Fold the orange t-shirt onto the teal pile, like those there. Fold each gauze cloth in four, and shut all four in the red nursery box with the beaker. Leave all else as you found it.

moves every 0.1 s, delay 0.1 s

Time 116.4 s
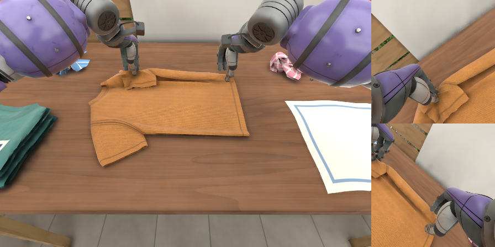C549 R527572363499600509476491597036t515521624i521572625m504573626r487573622e591538287 L458576373500600500501500400000t515464626i520449626m504449626r487453622e414538288 E500549

R478499470495484499500
R477499472495485499500
R477500473496485499500e498495502
R476499474497485499500
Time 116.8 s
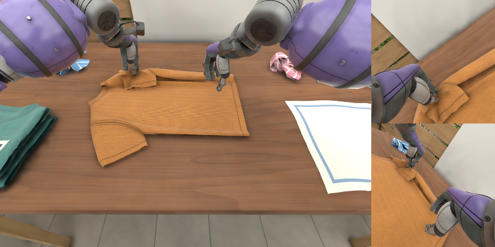C549 R518572351499600502455498589036t515521624i521572625m504573626r487573622e592537287 L458576373500600500501500400000t515464626i520449626m504449626r487453622e414538288 E500549

R476500475498486500500
R473501476498486500500
R470502477499486500500
R465502478499485500500
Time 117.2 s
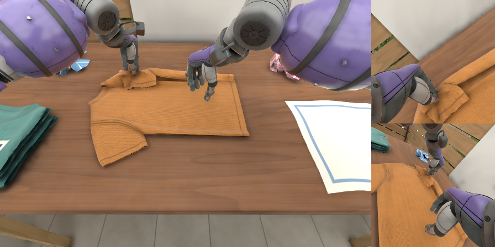C549 R509572341500600500439500580036t515521624i521573625m504573626r487573622e590536288 L458576373500600500501500400000t515464626i520449626m504449626r487453622e414538288 E500549

R462503479500485500500
R458505480500485500500
R458506481500485500500
R459507483500486500500
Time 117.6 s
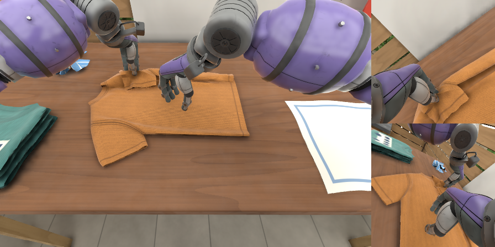C549 R491573331501600500422500563036t515521624i521573625m504573626r487573622e582537292 L458576373500600500501500400000t515464626i520449626m504449626r487453622e414538288 E500549

R462507485500487501500
R467507487500489501500
R474507490500492500500
R482508493500494500500
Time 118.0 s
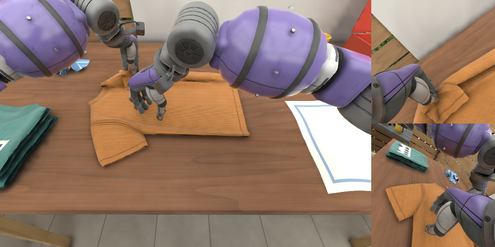C549 R478576326500600500413500549036t515521624i521573625m504573626r487573622e571539296 L458576373500600500501500400000t515464626i520449626m504449626r487453622e414538288 E500549

R489508495500495500500
R495508498500497501500
R496509498500498501500
R497510498500499500500
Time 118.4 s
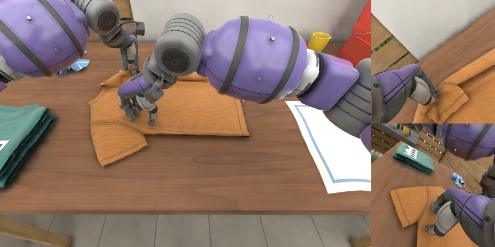C549 R472580323500600500410500543036t515521624i521573625m504573626r487573622e567541297 L458576373500600500501500400000t515464626i520449626m504449626r487453622e414538288 E500549

R498510498500499500500
R499509500500499500500
R500506500
R500503500
